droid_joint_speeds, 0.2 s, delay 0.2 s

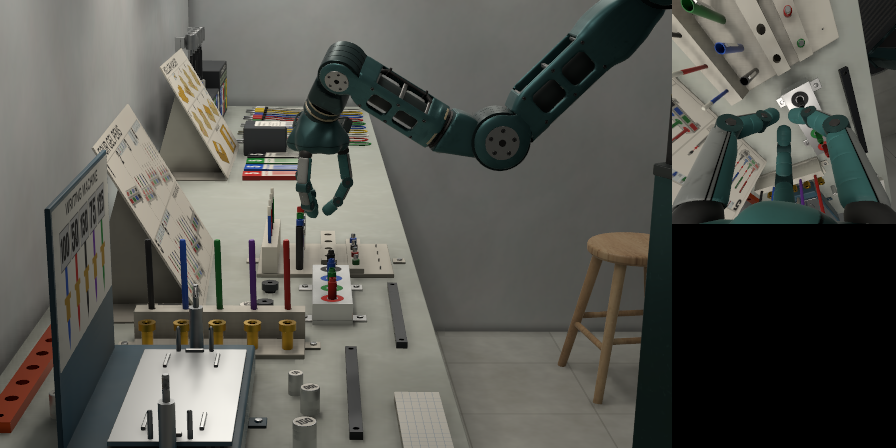R joints -64 36 85 -34 -97 -132, 354 432 133, 0 0 -100, -100 -7 0, 14, tips 0 -15 152, 13 8 152, -14 8 153. Torso joints 676. Base. Camera -1227 1226 564, 86 -45 -25, -46 -89 1

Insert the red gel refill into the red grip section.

[0.29, 0.48, -0.97, 0.13, 0.56, 0.03, 0.90, 0.000, 0.000, 0.000, 0.000, 0.000, 0.000, 0.000, 0.000, 0.000, 0.000, 0.000, 0.000, 0.00]
